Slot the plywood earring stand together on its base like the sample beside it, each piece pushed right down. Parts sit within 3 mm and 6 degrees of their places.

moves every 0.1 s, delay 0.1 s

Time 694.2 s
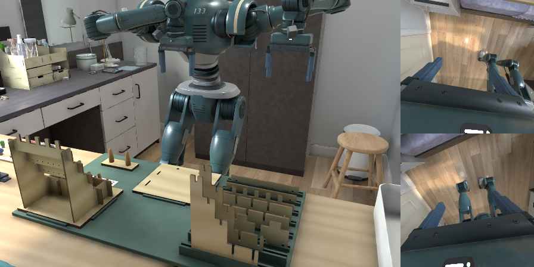C522 R478570552499600501412499547110e406529568 L565564502500600501412500547110e614508559

hold
B502502499
B506506497
B511512493
B517518489
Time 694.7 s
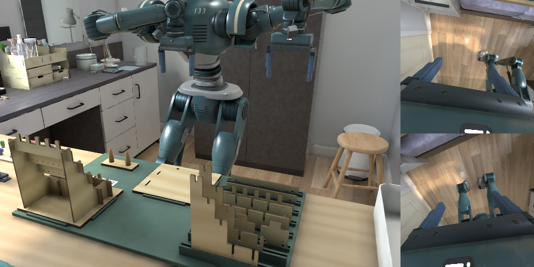C522 R478570549499600500412499548110e407529566 L565564498500600500412500548110e615508554

B523524487
B527528485
B529531483
B531532481
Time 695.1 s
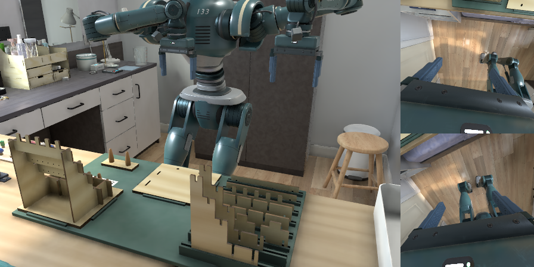C522 R480570534499600501414499552110e409529555 L564564479500600501414500552110e617508533

B533533480
B533534481
B531533482
B529530483
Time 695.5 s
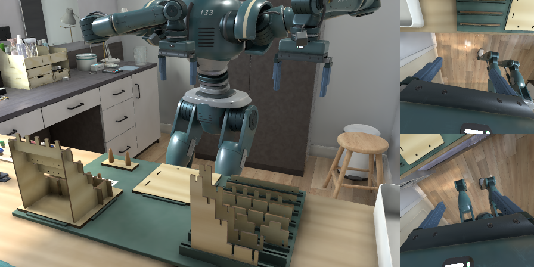C522 R481570515499600501418499557110e412529540 L562564456500600501418500557110e618508507

B526526484
B522522487
B517518490
B511512493
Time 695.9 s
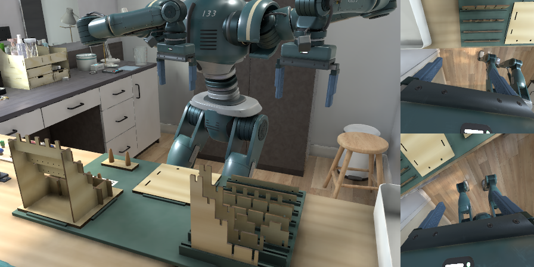C522 R481570502499600501420499560110e413529530 L559564440500600501420499560110e617508488

B505506496
hold
hold
hold
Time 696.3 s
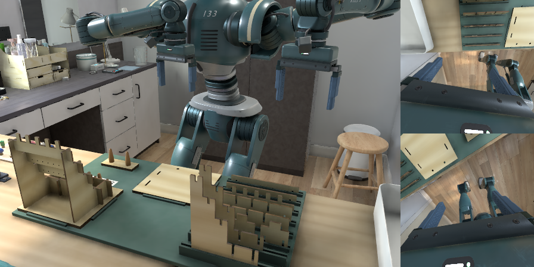C522 R481570501499600501421499561110e413529529 L559564438500600501420500561110e617508486

hold
hold
L500500499
L499501496500501502500
L497503492501503504500e500510495
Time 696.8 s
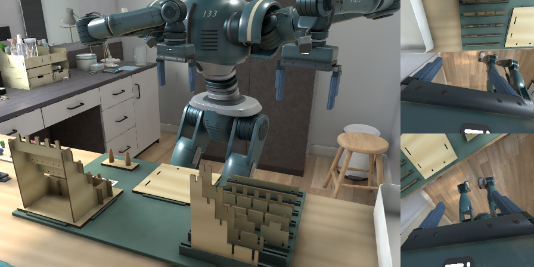C522 R481570501499600501421499561110e413529529 L559564437499600501421499561110e617508486

L495505486501505506500e500517491
L493506480501508508500e498521487
L490508476501510509500e496524484
L486511472500512510500e493530480
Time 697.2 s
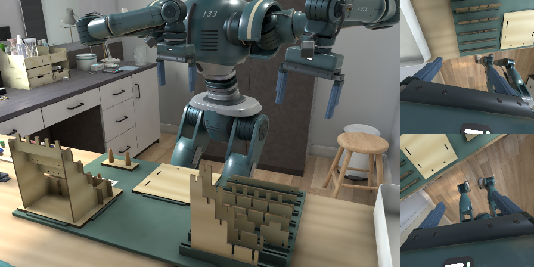C522 R481570501499600501421499561110e413529529 L556567429488599503429489569110e616517480

L481513469500515511500e488531476
L476514466499517512500e482529473
L471515465498519511500e477528470
L465513466496522510500
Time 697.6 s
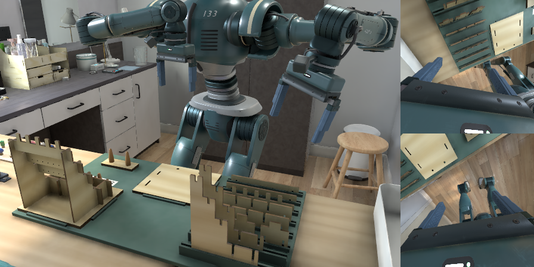C522 R481570501499600501421499561110e413529529 L545573414472596508452479585110e608531468

L459510467495523508500e463519467
L456506468494524506500e458506467
L455500470492525504500e455498469
L460498477492524498500e455493474
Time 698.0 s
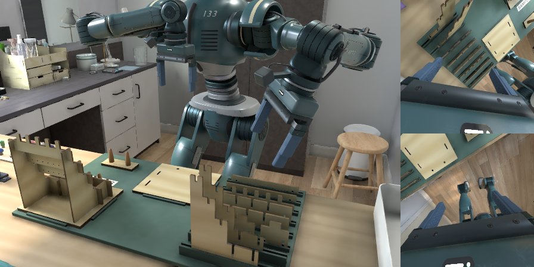C522 R481570501499600501421499561110e413530529 L526576401467593512489483598110e589535454

L467495482492522493500e456487478
L472489485492521490500e456484482
Re500499499 L476483487492519489500e459481487
L481480488493516489500e464477492
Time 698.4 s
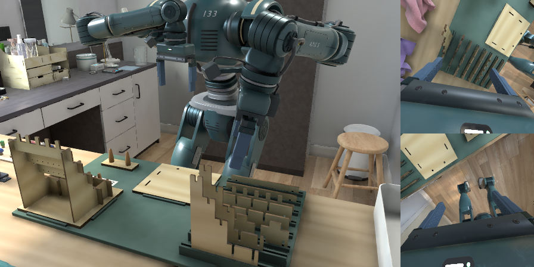C522 R481570501499600501421499561110e413529529 L513571393483598510520494598110e570529446

L486478489493513490500e469478495
L490479490493510492500e477481498
L493482493495507494500e483484500
L496486495496505496500
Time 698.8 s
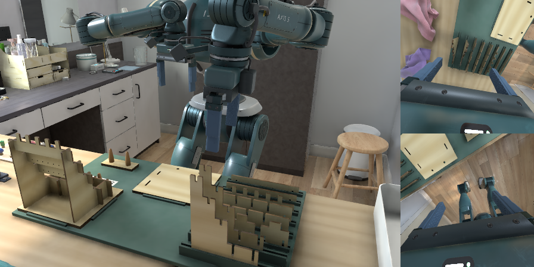C522 R481570501499600501421499561110e413529529 L508562389497600502535499594110e559520444

L498493497498503497500
hold
hold
hold
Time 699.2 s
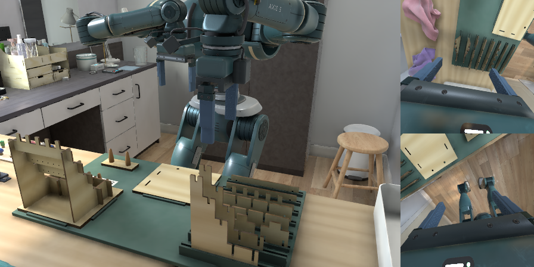C522 R481570501499600501421499561110e413529529 L508560388500600500538500593110e556518444

L500500501
L500500500500500500487
R496500503e495494504 L500502500
R490500507e490487509 L500505500500500500479
R482500512e481491516 L500507500
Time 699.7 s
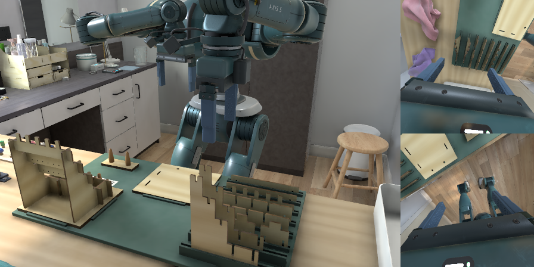C522 R480570502499600501421499561110e410527531 L508561388500600500538500593093e557519444

R474500517e476499522 L499507500500500500483
R468500522e470502530 L499507500
R463500525 L500509500500500500482
R461499526 L500507500
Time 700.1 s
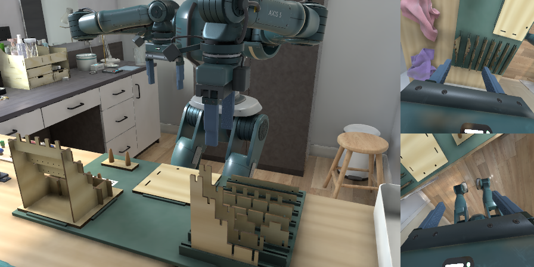C522 R467570510500600500421499561110e398527544 L508564388500600500538500593068e557521444

R461500527 L499507500500500500483
R460501527 L499507500
R460500526 L499507500499500499483
R461500526 L500508500
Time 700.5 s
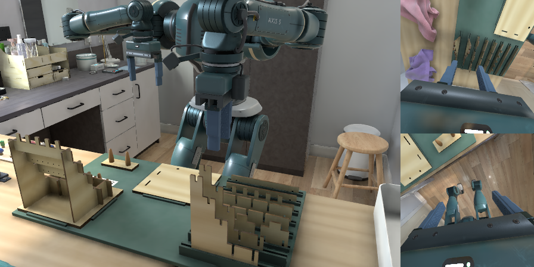C522 R449570522500600500421500561110e387529566 L507568388500600500538500593042e557522444

R462500526 L500508500500500500483
R466500523e491499552 L500510500
R471500519 L500513500
R478500514500500501500 L501515499
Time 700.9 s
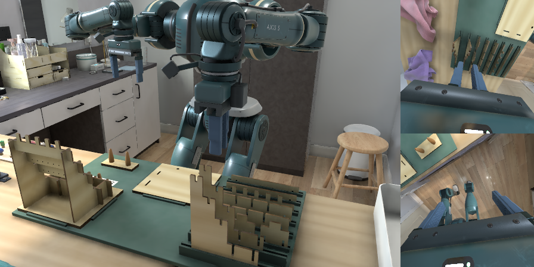C522 R434570533500600501421499561110e383530588 L507572389500600500538500593021e558524444

R485500509 L500515499
R492500504 L500510500
L500504500
R500500500
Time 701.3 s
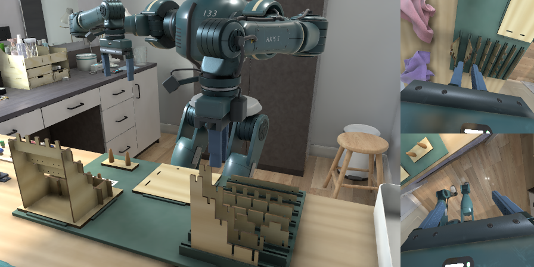C522 R428570537499600501420499561110e383530594 L507577388500600500538500593021e558526444

hold
hold
L500508501
L500517501
L501525500
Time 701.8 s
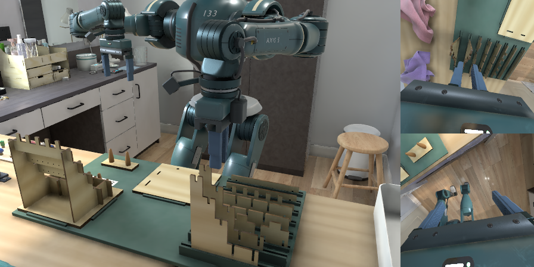C522 R428570537499600501421499561110e383530594 L507579389500600500538500593021e559527444

L500530499
L500531500
L499529500
L500523500
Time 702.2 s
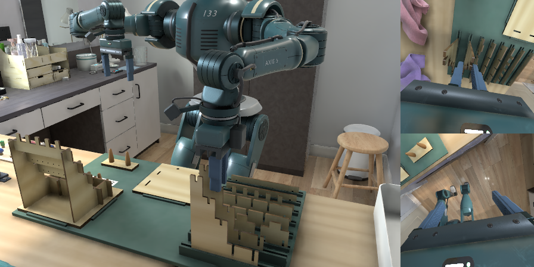C522 R428570537499600501421499561110e383530594 L507592389500600500538500593021e558533444

L500516500
L500507500
L500502500
hold
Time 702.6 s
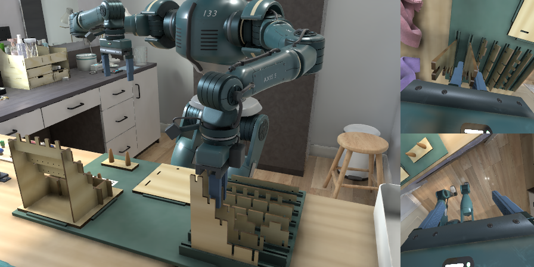C522 R428570537499600501421499561110e383530594 L507598389500600500538500592021e558535444

L500500500500500500480
hold
hold
hold
hold
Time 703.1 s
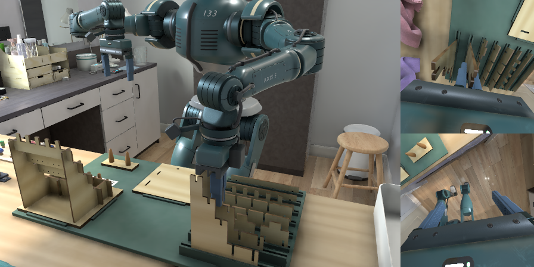C522 R428570537499600501421499561110e383530594 L507598389500600500538500592004e558535444

hold
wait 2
L500491500e503492501
L500481500
L500471500
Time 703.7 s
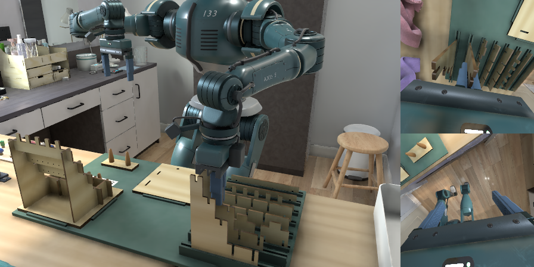C522 R428570537499600501421499561110e383530594 L507595389500600500538500592004e558532444

L500465501
L497464504500497500500
L493469509500493500500
L488481516500488500500
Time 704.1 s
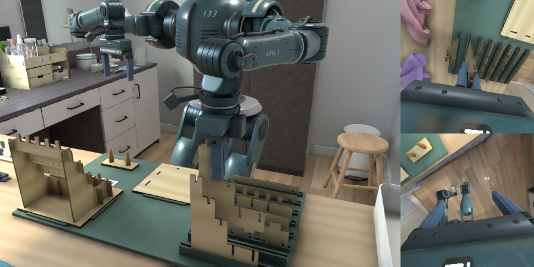C522 R428570537499600501421499561110e383530594 L506581390500600500535500594004e559527444

L484492521500484500500
L482500523501483500500
L482504524501482500500e501498501
L482506524500481500500
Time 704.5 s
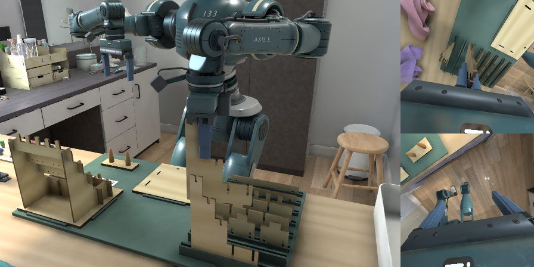C522 R428570537499600501421499561110e383530594 L499578399500600500512500599004e560526444

L481506524500481500500
L481506525501481500500
L481506524501481500500
L481505524500482500500
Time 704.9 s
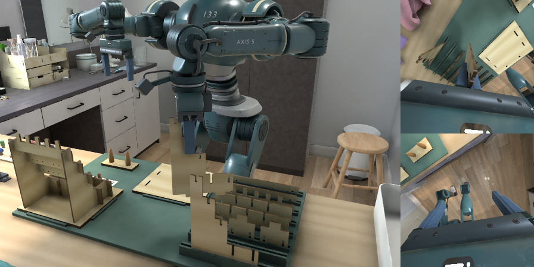C522 R428570537499600501421499561110e383530594 L491580410501600500482500598004e558527444

L481505524500482500500
L481506524500481501500
L481506525500481500500
L482506524501481500500e490498500
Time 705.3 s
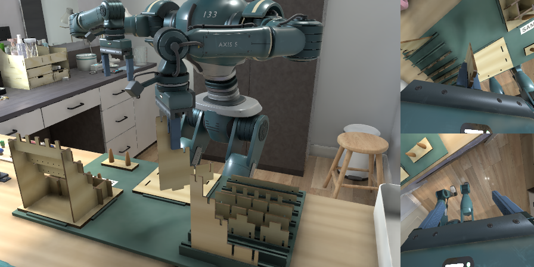C522 R428570537499600501421499561110e383530594 L483583421500600499456500590004e554528443

L482505524501481500500
L482505524500481500500
L481506525500481500500
L481506524500481500500
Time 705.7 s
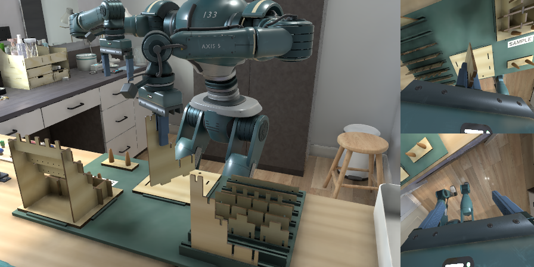C522 R428570537499600501421499561110e383530594 L475586432500600500432500573004e548528444

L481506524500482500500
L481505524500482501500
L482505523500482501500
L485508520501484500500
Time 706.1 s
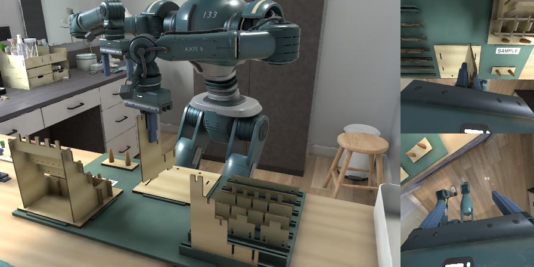C522 R428570537499600501421499561110e383530594 L466588443500600500414500551004e541530444

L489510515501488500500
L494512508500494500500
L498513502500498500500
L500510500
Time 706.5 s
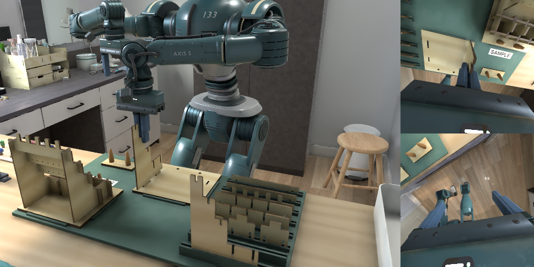C522 R428570537499600501421499561110e383530594 L462593448500600500408500538004e538533445

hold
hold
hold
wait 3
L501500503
